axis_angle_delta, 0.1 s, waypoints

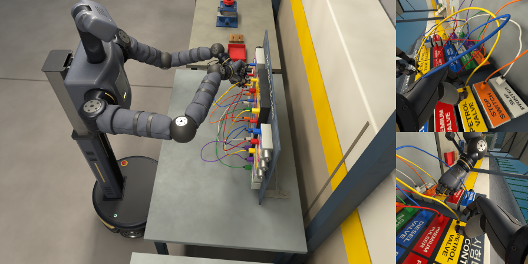R 666 77 344, 82 -1 -57, 1 100 0, 10, tips 15 29 125, 15 65 126, 6 43 74, -10 40 66, -21 39 59. L 685 192 207, 82 -6 -58, 7 100 1, 1, tips 14 -35 124, 17 -57 126, 6 -45 63, -10 -43 56, -22 -42 51. Base. Camera 435 -960 1260, 0 62 -78, 100 -1 0

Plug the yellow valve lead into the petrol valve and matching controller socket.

right position: 0.1 -0.1 -0.2; rotation: 0.16 -0.85 0.50 0.3; gripper: 1.0; thumb: 0.0 0.1 -0.1; index: 0.0 0.0 0.0; middle: 0.0 0.0 0.0; ring: 0.0 0.0 -0.1; little: 0.0 -0.1 0.0
left position: 0.8 0.2 0.2; rotation: -0.19 -0.59 -0.78 4.6; gripper: 0.0; thumb: 0.4 -3.2 -1.5; index: 0.5 3.2 -1.7; middle: 0.0 0.0 0.1; ring: 0.0 0.0 0.1; little: 0.0 0.0 0.1
base: 0.0 0.0 -0.1
